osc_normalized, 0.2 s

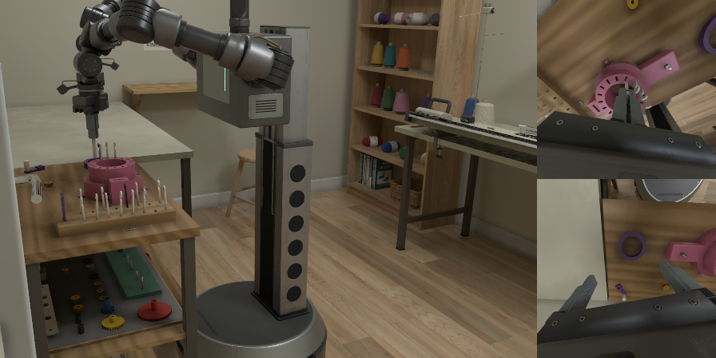R 458 -329 219, 0 0 -100, -24 97 0, 110. L 514 -42 178, 0 0 -100, -73 -68 0, 3. Base. Camera 807 1631 531, -45 -85 -29, -88 47 2

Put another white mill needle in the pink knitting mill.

[0.000, 0.000, 0.000, 0.000, 0.000, 0.000, -1.00, 0.000, -0.002, -0.010, 0.000, 0.000, 0.000, 1.00, 0.000, 0.000, 0.000]
